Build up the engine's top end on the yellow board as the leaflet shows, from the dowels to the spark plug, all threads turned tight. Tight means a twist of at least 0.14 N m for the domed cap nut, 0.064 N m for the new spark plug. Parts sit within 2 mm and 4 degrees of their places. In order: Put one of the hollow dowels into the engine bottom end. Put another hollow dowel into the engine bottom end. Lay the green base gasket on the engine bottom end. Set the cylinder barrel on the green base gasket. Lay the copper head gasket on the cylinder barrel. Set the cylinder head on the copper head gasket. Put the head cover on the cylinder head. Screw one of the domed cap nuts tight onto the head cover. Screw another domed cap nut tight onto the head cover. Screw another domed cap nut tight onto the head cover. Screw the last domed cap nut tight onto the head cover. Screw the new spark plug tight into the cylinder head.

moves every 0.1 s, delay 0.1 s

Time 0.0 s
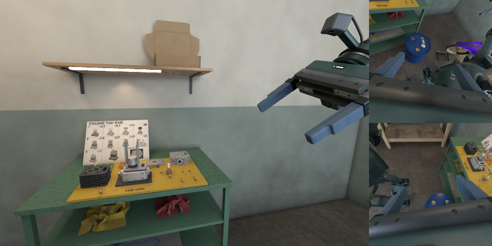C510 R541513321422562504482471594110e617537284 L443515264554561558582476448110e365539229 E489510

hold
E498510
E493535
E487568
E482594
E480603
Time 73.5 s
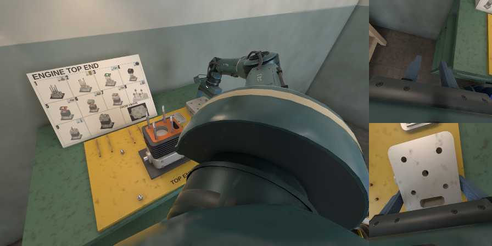C541 R522622416477596485449501586110e550546354 L379589233464574557584500554040e409541129 E438541

R500500500500500500482
hold
hold
hold
R500499500
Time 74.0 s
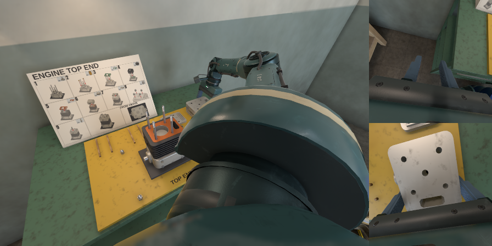C541 R522622416476596485449500586102e550546354 L379589233464574557584500554040e409541129 E438541

R500493499
R498484498
R492473494
R485465489
R479458484499500502500
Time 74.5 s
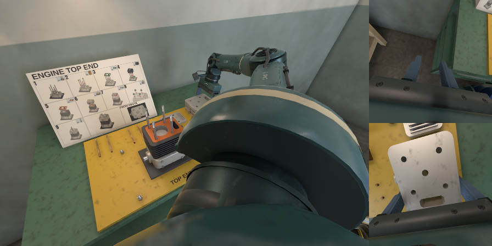C541 R520616414478596486449501586102e553543352 L379589233464574556584500554040e409541128 E438541

R474456480
R470458477
R469461476
R468463476
R468463476
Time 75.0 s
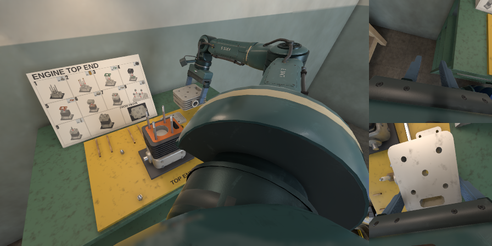C541 R506596403478596486449501586102e560539349 L379589233464574556584500554040e409541129 E438541

R467464475
R467465475
R467466475
R467466474
R466467474
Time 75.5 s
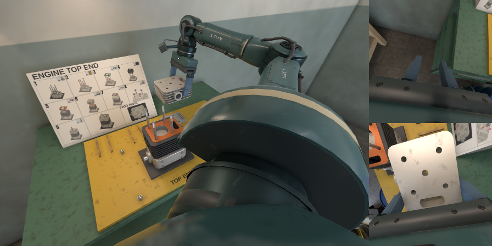C541 R487578389478596485449501586102e557539350 L379589233464574556584500554040e409541129 E438541

R465468474499500501500
R465472474
R468477476
R474485480
R482493485e490499503
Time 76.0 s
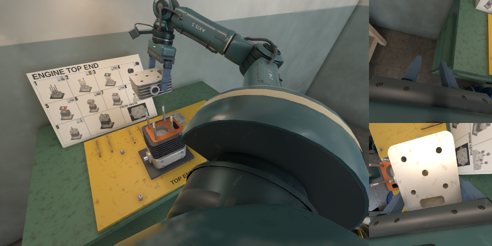C541 R471567377478596485449501586102e548541355 L379589233464574556584500554040e410541129 E438541

R491497492e497498501
Re500499500
hold
R500496500499500502500
R500495499
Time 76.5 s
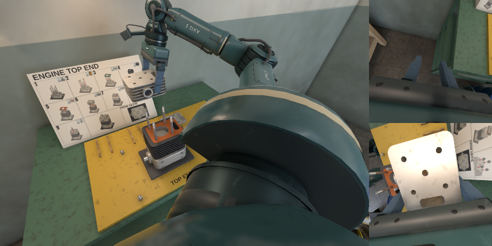C541 R468568374478596485449501586102e545542356 L379590233464575556584500554040e410541129 E438541

hold
hold
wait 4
R504487493
R509478485
R515476474
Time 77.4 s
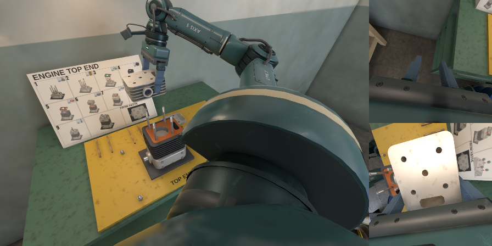C541 R469565372477596485449501586102e547541355 L379590233464575556584500554040e410541128 E438541

R520482466
R523490461499500502500
R524497460
R523505463
R519511468
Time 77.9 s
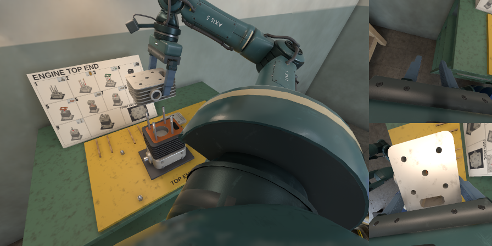C541 R479561357476596485449500586102e559538349 L379590233464574556584500554040e409541129 E438541

R513513477
R508512487
R503506494
R501500498
hold
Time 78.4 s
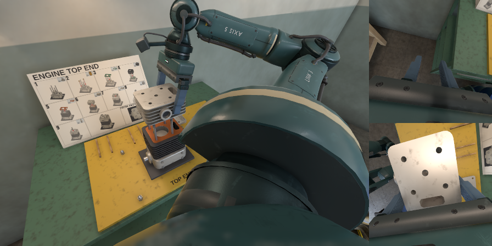C541 R485568346476596484449501586102e569535342 L379590233464574556584500554040e409541129 E438541

hold
R500500501
R500503501500499501500
R501504501
R501503500
R500502500
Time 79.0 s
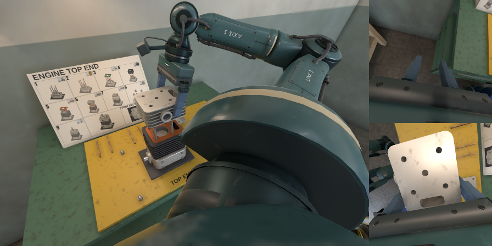C541 R485570347476596485448501585102e570535342 L379590233464574556584500554040e410541129 E438541

R500501499
R500500499
hold
hold
hold
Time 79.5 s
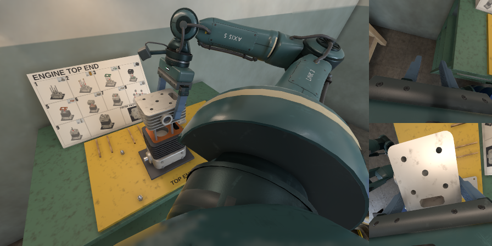C541 R485572347476596485448501585102e570534341 L379590233464574556584500554040e409541129 E438541

R500506500
R500517500
R501524499e502501497
R501524499
R501519500
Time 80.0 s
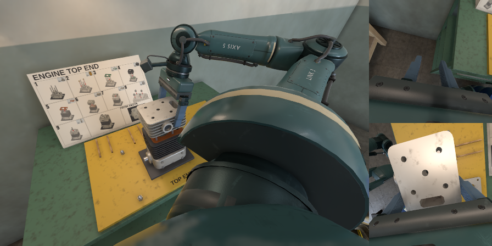C541 R485581346476596484448501585102e571534340 L379590233464574556584500554040e410541129 E438541

R500513500
R500508500
R500505500
R501501499
R501501499500500500510
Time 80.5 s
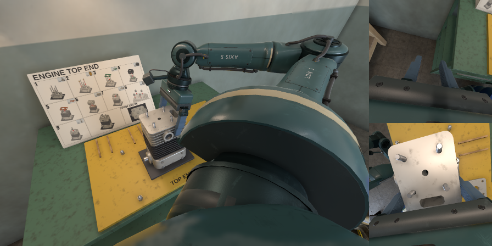C541 R485588347476596485448501585102e572534340 L379590233464574556584500554040e409541129 E438541

R500501499
hold
hold
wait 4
R500501501
hold
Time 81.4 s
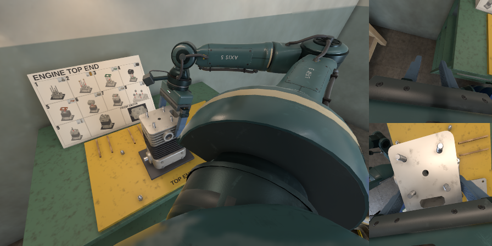C541 R485588347476596485448501585110e572534340 L379590233464574557584500554040e409541129 E438541

hold
hold
R503487502
R507474504
R509465505
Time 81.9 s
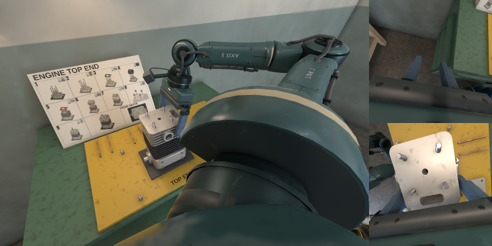C541 R486585347476596485448501585110e572534340 L379590233464574557584500554040e409541129 E438541

R511465507500500500488
R517474518498501502500
R521486529497501505500e511502489
R516502539496500507500
R505516544495500508500
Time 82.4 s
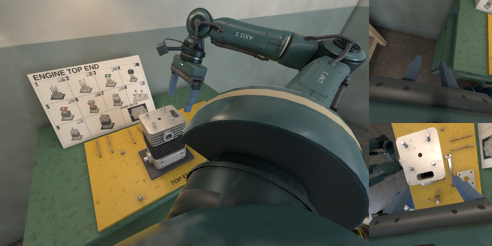C541 R493572357471594482449501586098e576534336 L379590233464574557584499554040e409541129 E438541

R494527545495500507500
R487532541496500507500
R482536537496500507500
R480539534496500508500
R479541531496501508500
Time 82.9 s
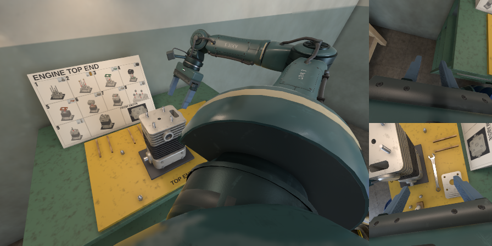C541 R489587379459587473448502586098e569536343 L379590233464574557584500554040e409541129 E438541

R479542528496501508500
R480543523496500507500
R483543519497500507500
R489536512498501505500
R494525506498501504500
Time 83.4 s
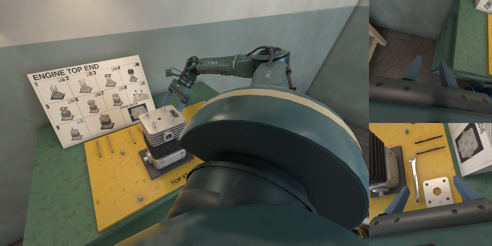C541 R479609391447578467449501586098e554543352 L379590233464574557584500554040e410541129 E438541

R497513502
hold
hold
hold
hold
R500509500501499500493
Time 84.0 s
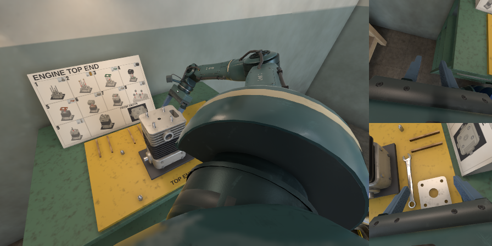C541 R478614392445577466449501586098e550545354 L379590233464574557584500554040e409541129 E438541

R501518499
R500520499
R500516500
R500513500
R500511500
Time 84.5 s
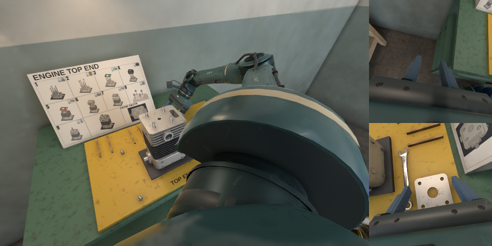C541 R478621392445577466448501586091e548547355 L379590233464574557584500554040e409541129 E438541

R500507500
hold
hold
hold
R500500500500500500481
hold
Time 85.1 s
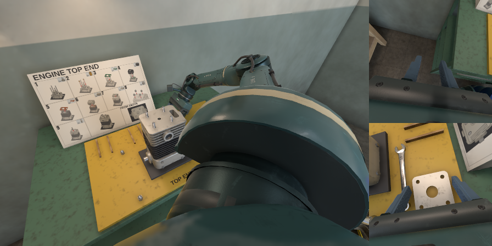C541 R478625392445577467448501586091e546548355 L379590233464574557584500554040e409541129 E438541

hold
hold
R500496500
R500489500
R500479500
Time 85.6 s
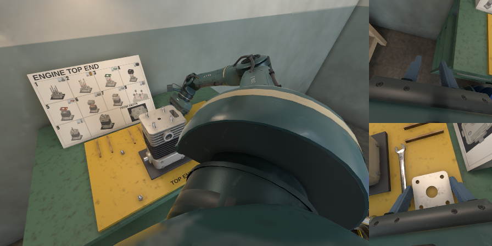C541 R478624392446577466448501586081e547548355 L379590233464574557584500554040e409541129 E438541

R500470500
R500468500
R500473500
R500482500
hold
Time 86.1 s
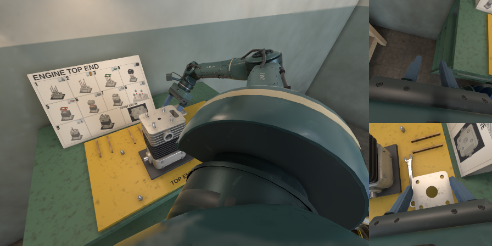C541 R478611392446577467448501586081e551544353 L379590233464574557584500554040e409541129 E438541

hold
hold
B500500497
B500500490
B500500478
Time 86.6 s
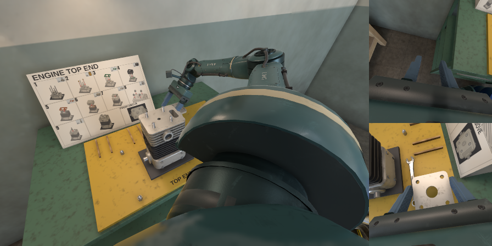C541 R478609392446577466448501586081e551544353 L379590233464574557584500554040e410541129 E438541

B500500466
R501499501 B500500455
B499500446
B499500437
B499500430
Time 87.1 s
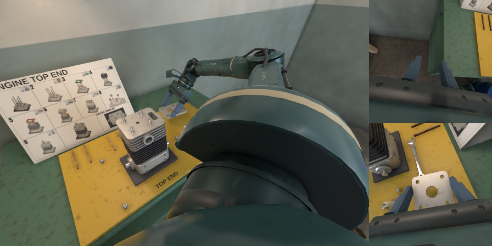C541 R478609392446577466448501586081e549544354 L379590233464574557584499554040e412541127 E438541

B500500424
B500500421
B500500420
B499500420
B499500422
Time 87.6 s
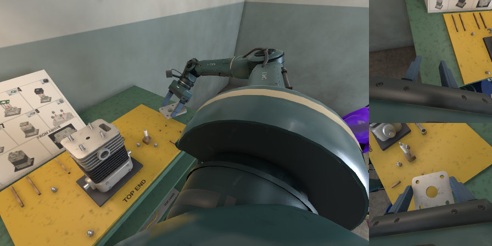C541 R478609392445577466448501586081e548544355 L379590233465574556584500554040e412541126 E438541

B500500425
B500500431
B500500437
B499500446
B500500455
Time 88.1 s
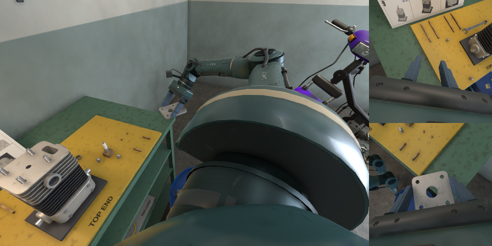C541 R478609392445577466448501586081e549544354 L379590233464575556584500554040e411541127 E438541

B500500466
B500500478
B500500490
hold
hold
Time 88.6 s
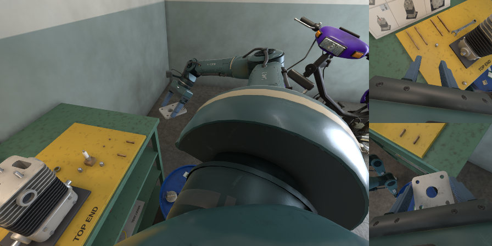C541 R478609392445577466448501586081e552544353 L379590233464574556584500554040e409541129 E438541

hold
hold
E501500
E513500
E538500
E572500
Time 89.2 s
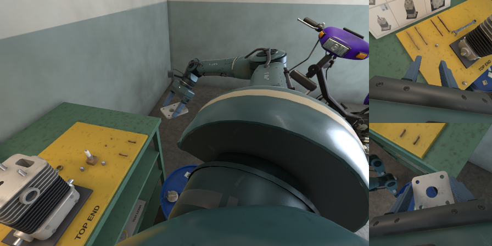C541 R482609392445577468450501587081e555544352 L379590236466574557586500552040e407541131 E440541

E605500
E628500
E637500
E632500
E612500
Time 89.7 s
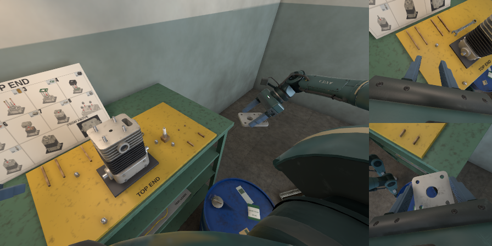C541 R574609375436577503506501600081e613544301 L403590300503574567600500496040e368541197 E473541

E580500
hold
hold
hold
hold
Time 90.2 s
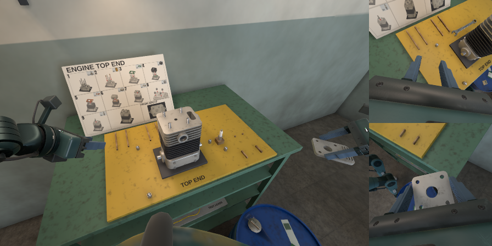C541 R619609340441577525539501592081e630544258 L432590329525574562593500463040e365541243 E493541

hold
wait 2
R489490500500498500500
R477480500500495500500
R465474500500493500500
R456474501500491500500
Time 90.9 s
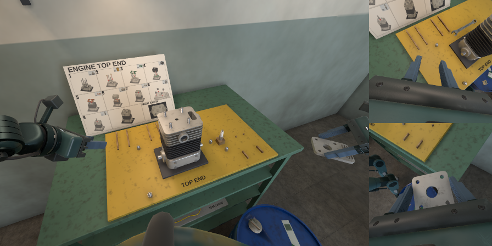C541 R615605340440577523537501593081e631543256 L433590329525574562593500462040e365541244 E493541

R450475501500491500500
R448476501500491500500
R448477500500491500500
R448478500500491500500
R449479500500491500500
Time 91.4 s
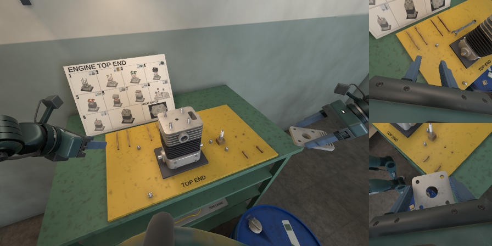C541 R589593340438577513521501598081e630543258 L433590329525574562593500462040e365541244 E493541

R448480501500491500500
R448481501500491501500
R447481501500491501500
R447481501500491500500e489500530
R447482501500491500500
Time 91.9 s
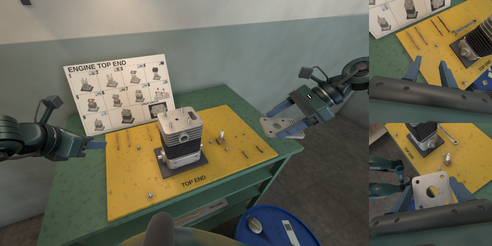C541 R562582340436577503505501600081e627545270 L433590329525574562593500462040e365541244 E493541

R447483500500491500500
R447484500500491500500
R447484501500491500500
R447484501500491500500
R446486500500491500500e469494536
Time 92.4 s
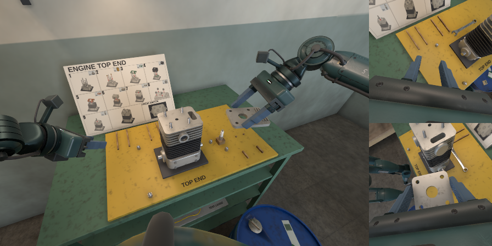C541 R531573340437577491487501599081e613544292 L433590329525574562593500462040e365541244 E493541

R446487501501491500500
R446489501501491500500
R446491501500491500500
R448495501500492501500
R452500500500493501500
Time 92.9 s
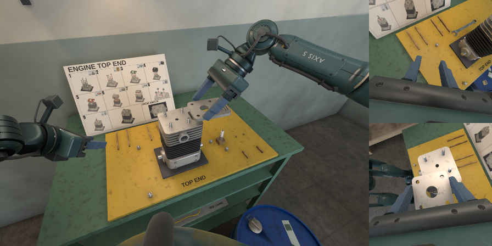C541 R505567340440578482472501596081e597542307 L433590329525574562593500462040e365541244 E493541

R464506500500494500500
R477510500500495500500
R490508500
R497503500
R500500500
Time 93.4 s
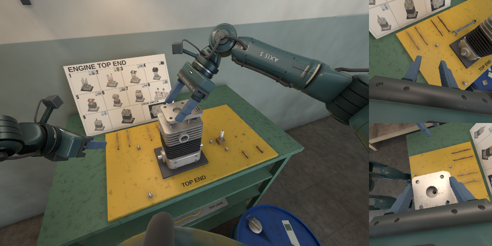C541 R489570340441577475462501593081e583543314 L433590329525574562593500462040e365541244 E493541

hold
hold
R501502500
R501504500
R500505500
R500505500
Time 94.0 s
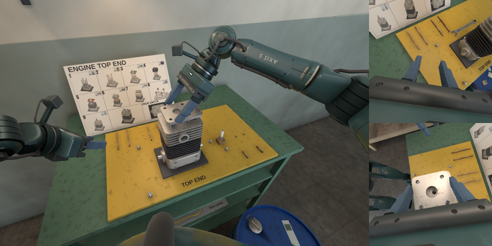C541 R489571340441577476462501593081e583544314 L433590329526574562593500462040e365541244 E493541

R500505500
R500505500
R501504500501500499500
hold
hold
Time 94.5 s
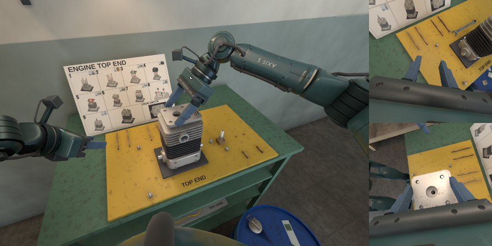C541 R488574340441577476463500593081e583545314 L433590329526574562593499462040e365541244 E493541

hold
R501503499
R501506499
R501508500
R501507500
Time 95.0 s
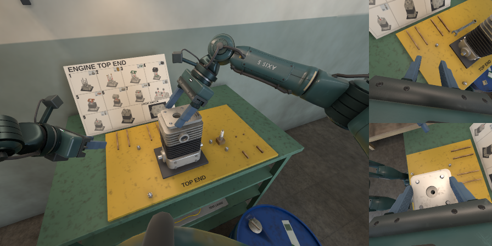C541 R488576341441577477463500593081e583546314 L433590329526574562593499462040e365541244 E493541

R501505499
R501503499499500500517
hold
hold
hold
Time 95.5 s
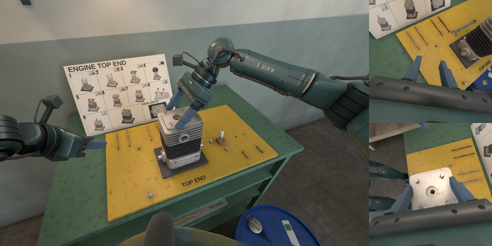C541 R489577341441577476463500593081e583547314 L433590329526574562593500462040e365541244 E493541

hold
R500500500
hold
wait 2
R507490503e504490499 L505497497497496501488
R515480506500501500460e509486497 L511495493493491502500
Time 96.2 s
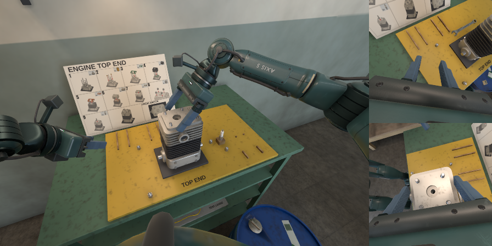C541 R489577340441577476463501593098e583547314 L433590329526574562593500462040e365541244 E493541

R524477508501505500460e518489492 L521498487489486503500
R530481507500510500460 L528505483486482504500
R538489506500517501460 L533512479483479504500
R546498504500523501463 L535518477481477503500
R551505503500527501500 L537522476481476501500
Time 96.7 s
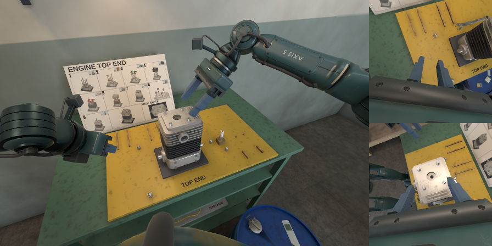C541 R502568344438577485477500597068e595542308 L444591322507587549599499488028e373538264 E493541

R552509502500528501500 L537525476481476499500e542504549
R552512501500527501500 L535527477481476497500
R552514500500527501500 L534528478482476495500
R552517500500528501500 L529528481484479495500
R552518500500528501500 L522525486487483495500
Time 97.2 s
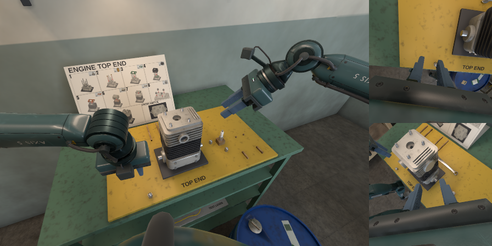C541 R529574345437576517526500597040e618543286 L463605310495599516595499531028e393543288 E493541

R551520499500527501500 L514520491490488495500
R549521499500526501500 L508514495494492496500
R543522499500524500500 L504508497497496498500
R534522500500521500500
R522519500500515500500 L500500500500500500500
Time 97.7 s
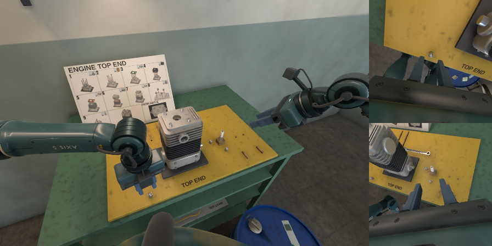C541 R555584345451575545568500573040e629543262 L470614305500600500587500550028e398550291 E493541

R513515500500510500500
R506508500
R502503500500502500500
hold
hold
